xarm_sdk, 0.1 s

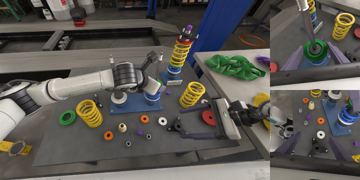R 305 -220 831, 18 68 -71, 96 -26 0, 99. L 481 -121 893, 50 -50 -71, -71 -70 0, 83. Base. Head -3 52. Camera 145 -5 1282, 61 -4 -79, -6 -100 0
right.set_servo_cartesian([304.7, -220.1, 830.8, -179.9, -44.7, 74.7])
right.set_gripper_position(658)
left.set_servo_cartesian([481.3, -120.9, 892.9, 179.8, -45.0, -45.0])
left.set_gripper_position(549)
base.move(0.0, 0.0, 0.0)
head.move(-3.5, 52.1)

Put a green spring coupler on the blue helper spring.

right.set_servo_cartesian([304.9, -220.2, 831.0, -179.9, -44.7, 74.7])
left.set_servo_cartesian([481.3, -120.9, 875.9, 179.7, -45.0, -45.0])
left.set_gripper_position(490)
